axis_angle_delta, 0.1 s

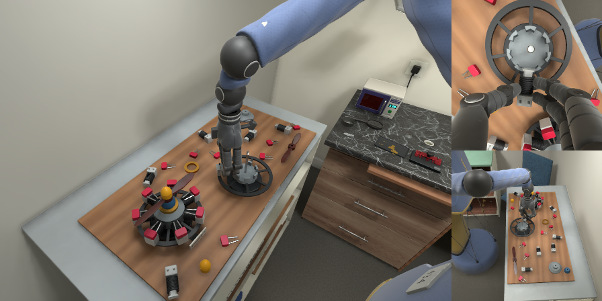R 657 -128 105, 0 0 -100, -91 42 0, 19, tips 0 -21 176, 15 20 177, -15 20 178. Base. Camera 249 267 672, 54 -51 -66, -66 -75 4

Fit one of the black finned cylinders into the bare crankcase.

position: 0.0 0.0 -0.2; rotation: 0.47 0.10 -0.88 0.1; gripper: 0.4; thumb: 0.0 2.9 -1.4; index: 0.0 -2.1 -0.9; middle: 0.0 -2.4 -1.1
base: 0.0 0.0 0.0
